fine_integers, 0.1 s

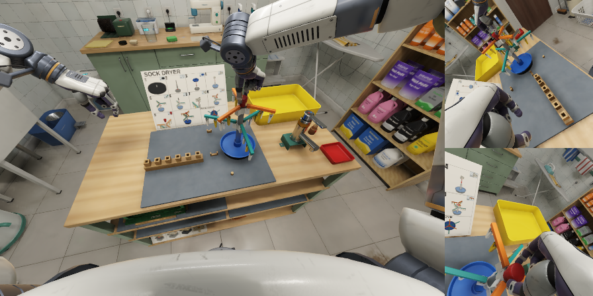R 595 -93 299, 1 1 -100, 83 -56 0, 14, tips 15 26 124, 15 65 125, 7 45 63, -10 42 56, -22 42 51. L 536 365 282, 0 0 -100, -17 99 0, 14, tips 15 -26 124, 15 -68 125, 6 -43 74, -10 -41 66, -21 -39 60. Camera 125 -2 597, 63 -2 -78, -4 -100 0
59528,-9327,29854,-27696,-14685,-159,1429,1509,2580,12417,1524,6515,12507,690,4503,6329,-1043,4207,5637,-2189,4157,5119,53648,36453,28161,-2612,31296,32,1445,1494,-2597,12408,1511,-6750,12522,614,-4334,7423,-977,-4055,6560,-2125,-3895,5981

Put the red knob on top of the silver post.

59546,-9453,29757,-30396,-7692,-117,57,1611,4340,11927,1816,4872,11994,689,4507,6323,-1064,4227,5625,-2147,4158,5103,53678,36401,28157,-2614,31298,33,1423,1531,-2593,12407,1497,-6753,12497,651,-4353,7459,-982,-4066,6554,-2132,-3926,5926
